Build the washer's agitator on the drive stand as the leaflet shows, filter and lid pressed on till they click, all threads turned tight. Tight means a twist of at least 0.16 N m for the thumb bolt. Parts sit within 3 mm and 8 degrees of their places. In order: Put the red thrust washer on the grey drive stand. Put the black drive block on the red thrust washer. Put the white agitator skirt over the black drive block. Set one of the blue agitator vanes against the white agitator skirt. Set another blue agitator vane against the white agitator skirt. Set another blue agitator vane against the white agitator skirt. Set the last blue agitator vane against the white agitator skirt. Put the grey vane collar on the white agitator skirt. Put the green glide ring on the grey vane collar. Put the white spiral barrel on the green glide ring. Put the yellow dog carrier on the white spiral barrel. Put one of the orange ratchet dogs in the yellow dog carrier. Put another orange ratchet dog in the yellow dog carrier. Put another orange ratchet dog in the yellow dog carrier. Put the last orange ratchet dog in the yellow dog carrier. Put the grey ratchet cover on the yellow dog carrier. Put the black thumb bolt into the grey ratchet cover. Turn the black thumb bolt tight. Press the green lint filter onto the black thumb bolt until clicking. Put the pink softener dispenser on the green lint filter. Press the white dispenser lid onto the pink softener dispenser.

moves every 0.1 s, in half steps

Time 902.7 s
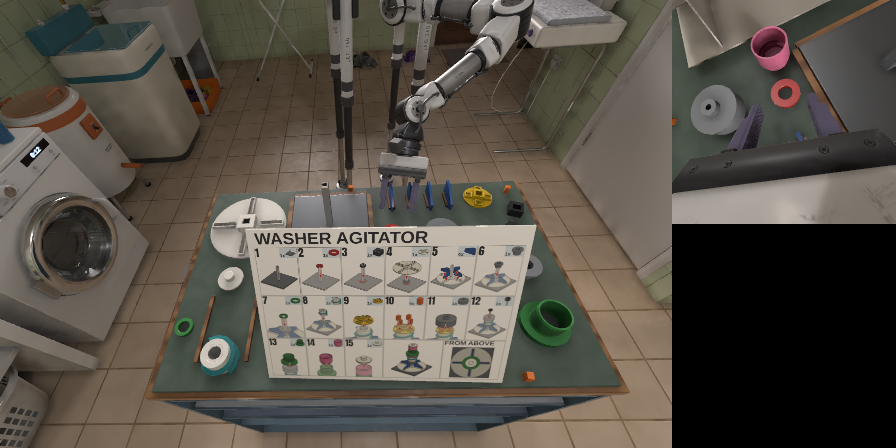C551 R528641373481571432404500527058e606573468

R491538465
R491538465
R494534468
R494526475
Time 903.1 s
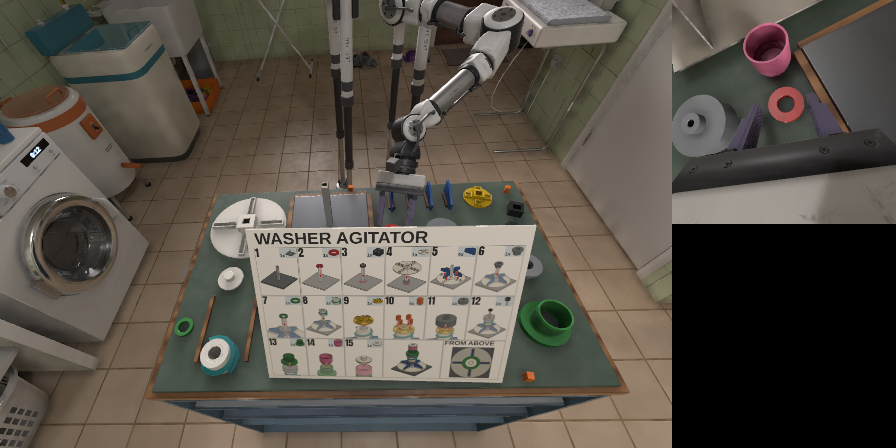C551 R527649367481571432404501527058e601579464

R496516484
R496508493
R499504496
R500502498500500500460
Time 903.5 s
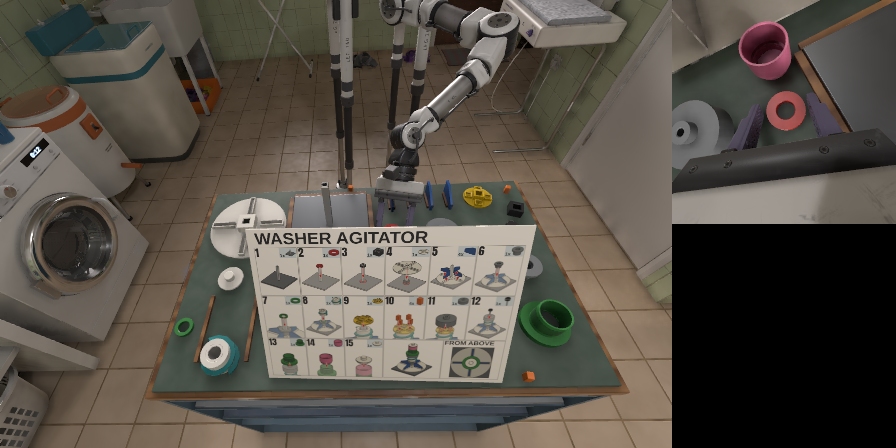C551 R526651364481571432404501527058e600581463

R501502498500500500460
R501502498500500500460
hold
hold
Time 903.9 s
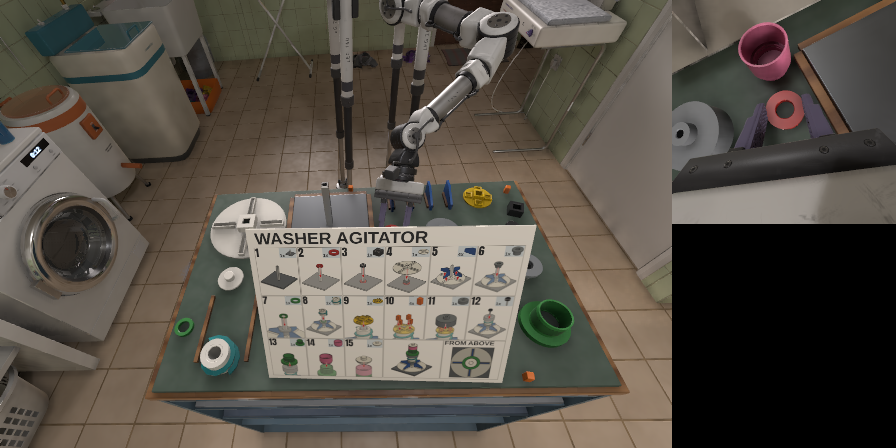C551 R526651364481571432404501528046e599581463

R502502500500500500460
R502502500500500500490e500492500
R502502500500500500490
R500502500500500500490
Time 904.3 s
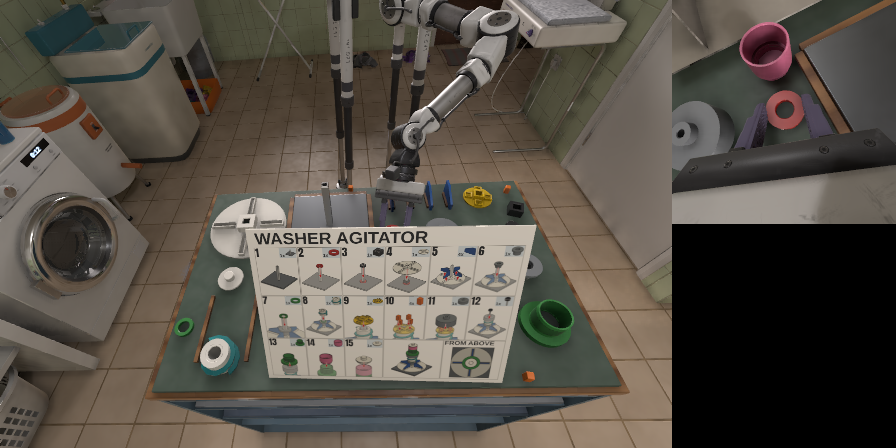C551 R526651364481571432404501528045e599580463

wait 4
R500494500
R498484500
R494466501
R486450503
